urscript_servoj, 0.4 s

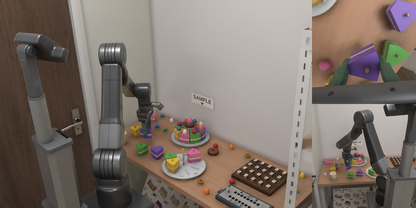R joints -41 38 90 0 52 100, 464 267 98, 0 0 -100, -86 -51 0, 53. Torso joints 493. Base. Camera -555 -1050 999, 58 70 -41, 75 -66 -7
servoj([-0.7180, 0.6623, 1.5713, 0.0006, 0.9040, 1.7501])
rq_move(131)
set_torso([0.493])
set_base([0.000, 0.000, 0.0000])

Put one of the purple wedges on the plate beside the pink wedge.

servoj([-0.6125, 0.5667, 1.6239, 0.0033, 0.9485, 1.3332])
rq_move(154)
